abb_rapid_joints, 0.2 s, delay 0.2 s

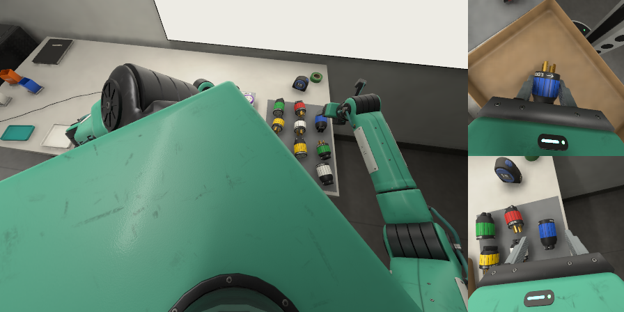R joints 57 -8 -71 62 -138 62 17, 661 230 105, 35 39 -85, 74 -67 0, 78. L joints -44 36 29 126 75 -88 93, 239 397 53, 3 -50 -87, -100 -5 -1, 49. Torso joints 729. Camera 85 54 694, 21 35 -91, 85 -52 0
T_ROB_R: MoveAbsJ [57.1,-7.8,-71.1,61.9,-138.4,61.9,17.5], vmax, fine, tool0;
T_ROB_R: g_MoveTo 77.8;
T_ROB_L: MoveAbsJ [-44.4,36.1,28.9,125.6,74.6,-87.8,93.4], vmax, fine, tool0;
T_ROB_L: g_MoveTo 48.6;
Set_torso [728.8];

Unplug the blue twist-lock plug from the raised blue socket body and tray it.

T_ROB_R: MoveAbsJ [58.1,-6.7,-70.6,65.0,-137.8,64.3,18.5], vmax, fine, tool0;
T_ROB_L: MoveAbsJ [-43.7,35.8,26.8,123.6,72.9,-86.6,92.4], vmax, fine, tool0;
T_ROB_L: g_MoveTo 38.7;
